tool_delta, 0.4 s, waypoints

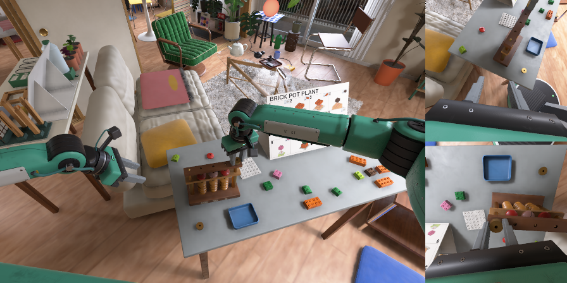R 87 588 455, 0 100 0, -90 0 -43, 26. L -231 539 366, 49 82 30, 52 0 -85, 49. Base. Head 7 47. Camera 1550, 0 73 68, 100 0 0

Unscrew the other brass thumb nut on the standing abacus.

R499499500500500500513 L500500500 B500500500 E499500
